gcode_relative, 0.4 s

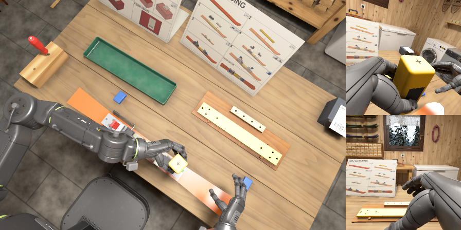R 537 -310 226, 49 58 -65, 87 -34 36, 75, tips 13 -4 104, 18 83 105, 3 84 105, -10 84 102, -23 82 89. L 504 -157 262, -15 -83 -54, -98 19 -1, 36, tips 13 -15 105, 18 -63 105, 4 -64 105, -10 -64 102, -23 -59 92. Base. Camera 474 -145 972, 20 12 -97, 58 -81 2

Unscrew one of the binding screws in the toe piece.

T1 G91 G1 X0.0 Y0.0 Z0.0 A0.0 B0.0 C0.0 S75.3
T2 G91 G1 X1.0 Y1.2 Z-46.8 A0.0 B0.1 C-0.5 S21.1
